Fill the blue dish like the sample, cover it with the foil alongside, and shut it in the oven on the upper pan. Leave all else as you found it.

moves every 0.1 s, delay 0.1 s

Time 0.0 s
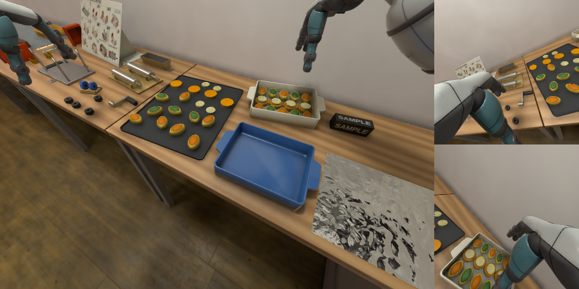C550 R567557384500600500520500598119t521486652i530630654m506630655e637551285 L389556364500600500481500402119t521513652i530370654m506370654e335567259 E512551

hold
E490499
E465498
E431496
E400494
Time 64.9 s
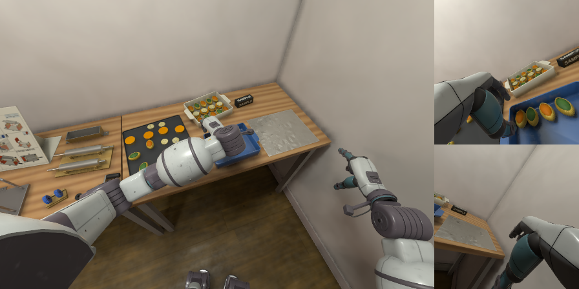C553 R621647332509583556514444581086t521486652i522630653m509554593e603641169 L492658378486595528554531422054t521479653i534405655m509405654e414639296 E509553

L453501471494490497500e469501474
L453501471494490496500e470502471
L453503470494490496500e480513457
L453502470494490497500e494523443
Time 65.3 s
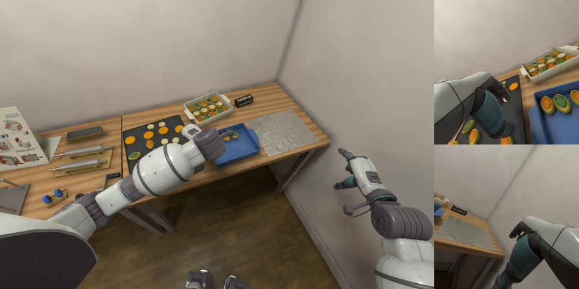C553 R622648332509583556514444581086t521486652i522630653m509554593e603641169 L472658365489598518566521428054t521479653i534405655m509405654e400640285 E509553

L453502469494491497500e502525437
L453504469495491497500e501519440
L453508470495490497500e496513446
L456514473495490497500e491505454
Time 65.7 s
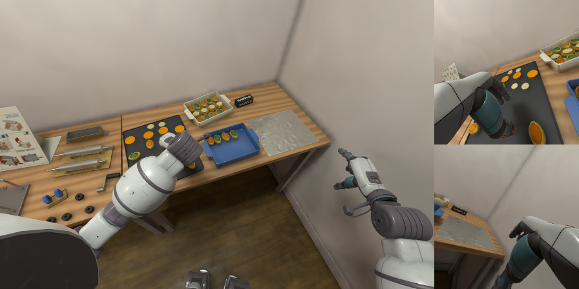C553 R621648332509583556514444581086t521486652i522630653m509554593e603641169 L453659352493599510576511436054t521479653i534405655m509405654e398648260 E509553

L460520476495491497500e486499461
L469519481496493498500
L479515487497495499500
L490508494
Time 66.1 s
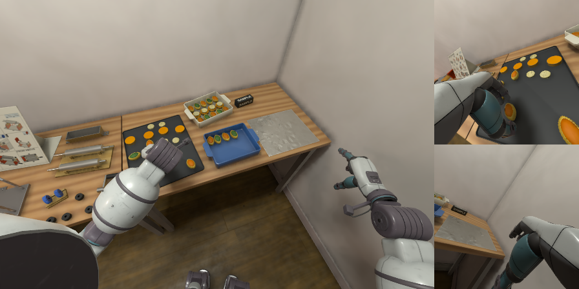C553 R622647332509583556514444581086t521486652i522630653m509554593e603641169 L439666343498600503583504444054t521479653i534405655m509405654e394649243 E509553

L497503498499499500500
hold
hold
L496506505500499500500t500501500i499499500m500498500
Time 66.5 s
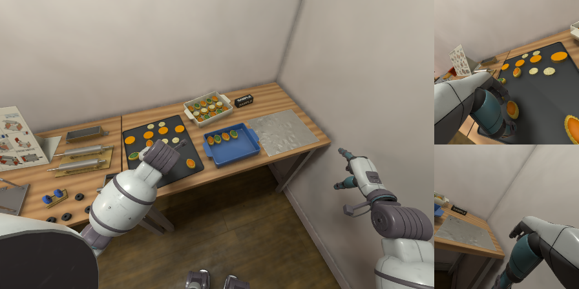C553 R621647332509583556514444581086t521486652i522630653m509554593e603641169 L437667342498600501584503446054t521479653i534405655m509405654e393649240 E509553

L493512508500498500500t500504500i499496500m500495500
L494516507m500496500
L498516504
L500516501
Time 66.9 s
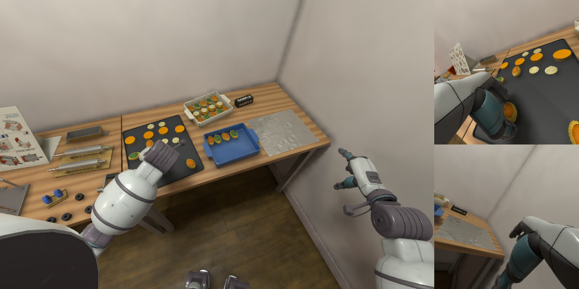C553 R622647332509583556514444581086t521486652i522630653m509554593e603641169 L435673344498600501585502447061t521483653i533401655m509401655e394649239 E509553

L500515499e499499495
L500509499
L500503500
hold
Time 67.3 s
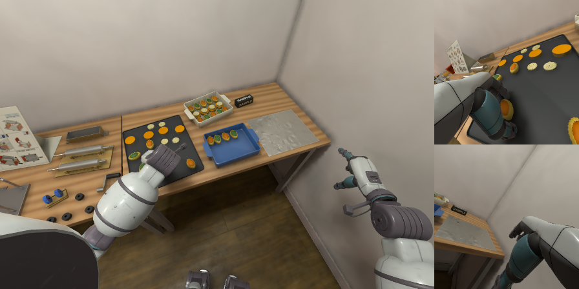C553 R622647332509583556514444581086t521486652i522630653m509554593e603641169 L435677344498600501585503447062t521483653i533401655m509401655e393649238 E509553

hold
Lt500497500i500502500m500502500
Lt500494500i500505500m500505500
Lm500505500
Lt500495500i500505500m500505500
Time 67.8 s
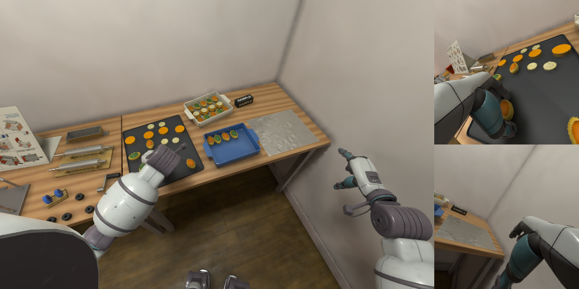C553 R622648332509583556514444581086t521486652i522630653m509554593e603641169 L435677344498600501585502447055t521480653i533404655m509404655e393649238 E509553

Lt500496500i500505500m500505500
Lt500496500i500505500m500505500
Lt500499500i500501500m500501500
Lt501495499i500501499m500501499
L500498500
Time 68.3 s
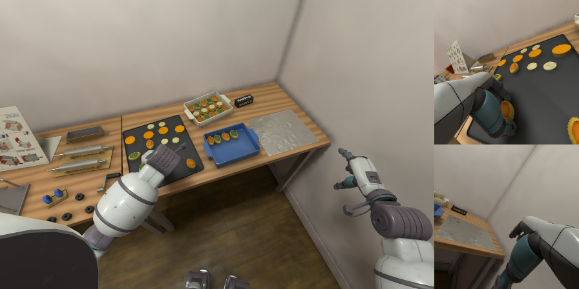C553 R622648332509583556514444581086t521486652i522630653m509554593e603641169 L435677344498600501585502447050t521478654i533408655m509408655e393649238 E509553

L500488500t501494499i500503499m500503499
L500476501
L502471502t500496500
L504472502i500503500
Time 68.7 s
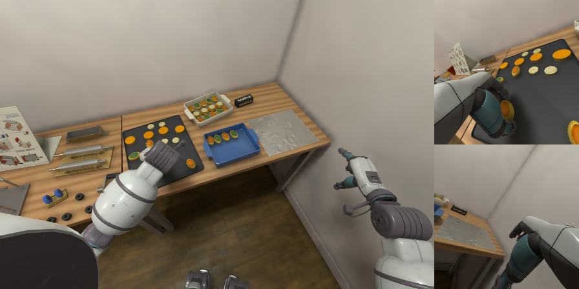C553 R622647332509583556514444581086t521486652i522630653m509554593e603641169 L435671344498600502585503447048t522477653i534408654m509408654e393649240 E509553

L506473503500501501500e518508510
L515477508501503501500e538517507
L532483515501506501500e547519514
L546489522502508502500e542513526
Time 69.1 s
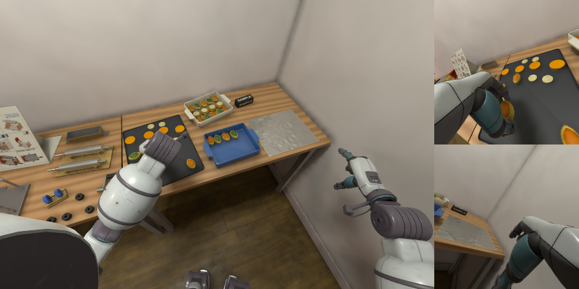C553 R622647332509583556514444581086t521486652i522630653m509554593e603641169 L440660347497600502583503445048t522477653i534409654m509409654e402652244 E509553

L551495526502509502500e533506531
L551500526502509502500e528502531
L551500526502509501500e527501530
L551500525502509501500e527500529
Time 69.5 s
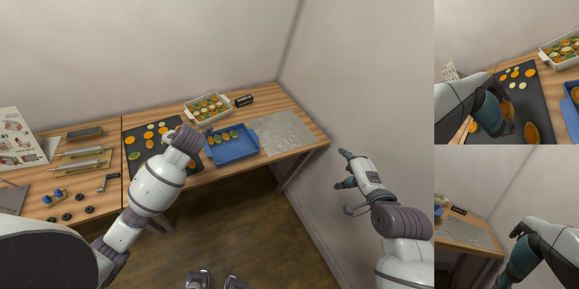C553 R622647332509583556514444581086t521486652i522630653m509554593e603641169 L460658357494600505575508435048t522477653i534409654m509409654e417656256 E509553

L552500525502509501500e528499528
L552500525503509501500e528498526
L551500525503510501500e528497525
L551500525502510501500e528496525
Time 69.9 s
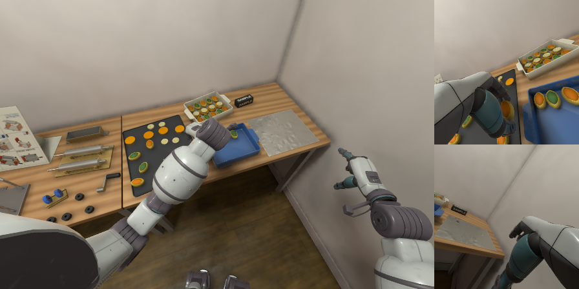C553 R621648332509583556514444581086t521486652i522630653m509554593e602641169 L482658368493599509566511426048t522477653i534409654m509409654e428656269 E509553

L551500526502509500500e529494525
L552500526502509500500e529493524
L552501525502509500500e529492523
L551501525503510501500e528491522
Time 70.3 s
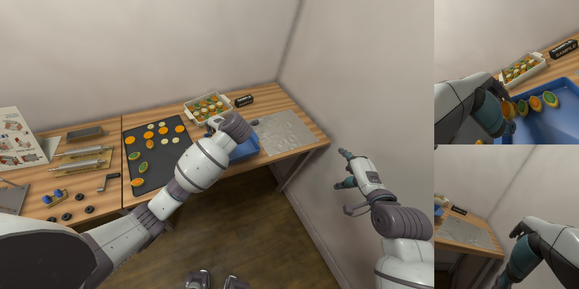C553 R622647332509583556514444581086t521486652i522630653m509554593e603641169 L504658379492599512555514418048t522477653i534409654m509409654e441653280 E509553

L551500525503510501500e528489522
L550503524502509500500e528489520
L548507524502509500500
L541512520502508500500
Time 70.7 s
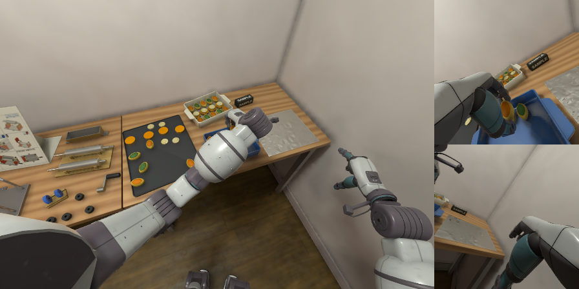C553 R622647332509583556514444581086t521486652i522630653m509554593e603641169 L525659390492598516544518412048t522477653i534409654m509409654e454648290 E509553

L530511515502506500500
L517509508501504499500
L507504503501502499500t499494499
hold
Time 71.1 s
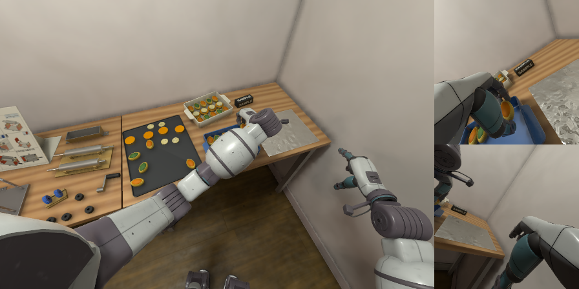C553 R621648332509583556514444581086t521486652i522630653m509554593e602641169 L536663396492598518536520409048t522477653i534409654m509409654e461645294 E509553

L499501500
hold
hold
L499510500
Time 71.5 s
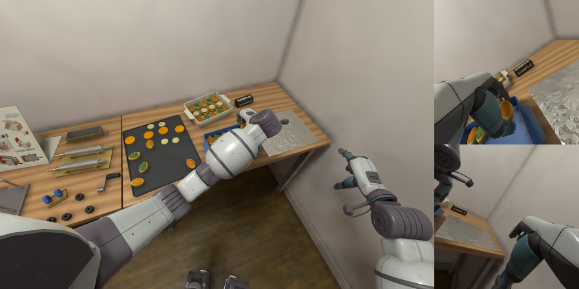C553 R622647332509583556514444581086t521486652i522630653m509554593e603641169 L536663396493598519536520409048t521477653i534409654m509409654e461645294 E509553

L499518500
L499522499e496503496
L500518500
L499517500
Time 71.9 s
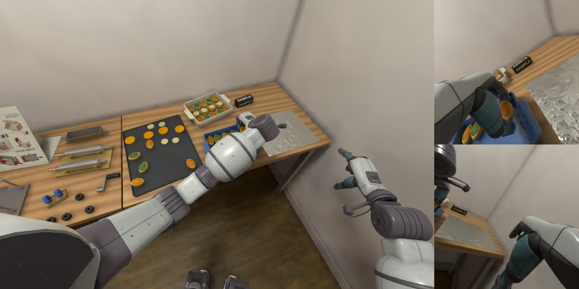C553 R622647332509583556514444581086t521486652i522630653m509554593e603641169 L536670396492598519537520409048t521477653i534409654m509409654e461646292 E509553

L500515500t501495500
L500509500
hold
hold
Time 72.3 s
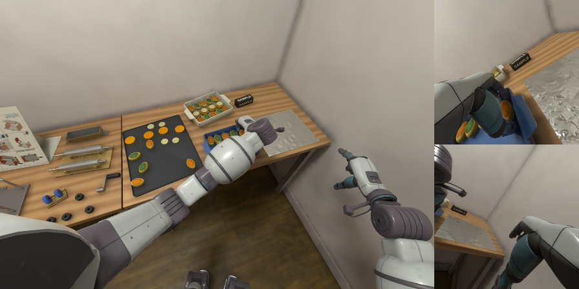C553 R622647332509583556514444581086t521486652i522630653m509554593e603641169 L536675396493598519536520409048t521477654i534409654m509409654e460647291 E509553

hold
Lt500497500i500501500m500501500
Lt499500500i500501500m500501500
Lt500501500i500499500m500499500
hold
Lt500501500i500498500m500498500
hold
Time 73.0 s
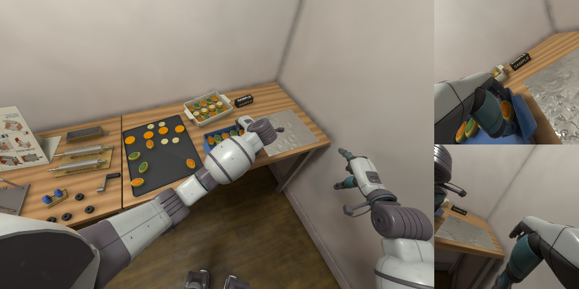C553 R622647332509583556514444581086t521486652i522630653m509554593e603641169 L536675396493598519536520409051t521479654i534408655m509407654e460647291 E509553

Lt500502500i500498500m500498500
hold
hold
Lt501500500
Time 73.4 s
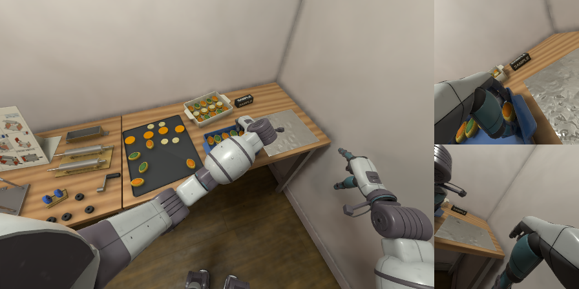C553 R622647332509583556514444581086t521486652i522630653m509554593e603641169 L536675396493598519536520409055t521480654i534406655m509405654e460647291 E509553

L500496499502500501500i500499500
L500488499507500503500t500499500
L500485501510500504500
L499488504512500504500
L497493507512500505500
